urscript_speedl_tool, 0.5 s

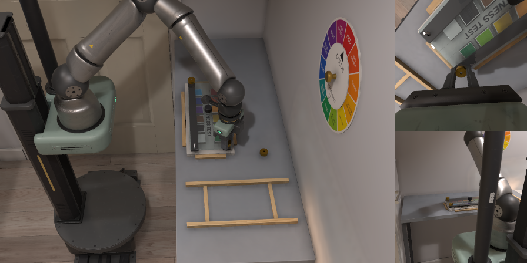R 94 1056 872, 0 100 0, 52 0 85, 24. Base. Camera 1103, 0 75 66, 100 0 0

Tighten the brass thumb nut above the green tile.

speedl(in_tool([0.000, 0.000, 0.000, 0.00, 0.00, 0.01]), a=5)
rq_move(155)
set_base([0.000, 0.000, 0.000])
